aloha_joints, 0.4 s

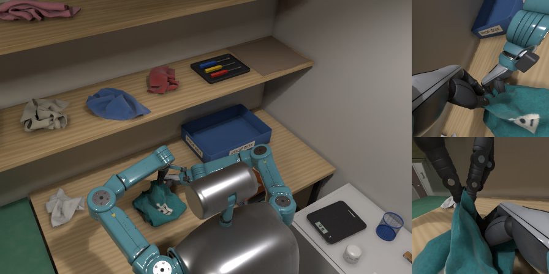R joints 99 32 -107 96 60 -6 88, 560 45 43, -20 79 -58, 95 30 8, 0, tips 14 39 125, 21 50 125, 4 50 126. L joints 118 18 -90 97 76 -82 52, 543 22 148, -5 20 -98, -90 42 13, 0, tips 14 -37 126, 21 -50 125, 8 -51 125. Torso joints 199. Base. Camera -443 471 1311, 63 -43 -65, -53 -85 4
[2.065, 0.323, -1.569, 1.701, 1.329, -1.425, 0.907, 0.00, 0.014, -0.037, 0.126, 0.021, -0.050, 0.125, 0.008, -0.051, 0.125, 1.734, 0.554, -1.876, 1.681, 1.052, -0.109, 1.533, 0.00, 0.014, 0.039, 0.125, 0.021, 0.050, 0.125, 0.004, 0.050, 0.126, 0.199, 0.000, 0.000, 0.000]

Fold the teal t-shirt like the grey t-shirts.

[2.065, 0.322, -1.568, 1.701, 1.330, -1.426, 0.907, 0.00, 0.020, -0.077, 0.106, 0.018, -0.024, 0.113, 0.005, -0.039, 0.119, 1.734, 0.554, -1.875, 1.681, 1.052, -0.109, 1.533, 0.19, 0.015, 0.030, 0.125, 0.021, 0.064, 0.126, 0.004, 0.064, 0.125, 0.199, 0.000, 0.000, 0.000]
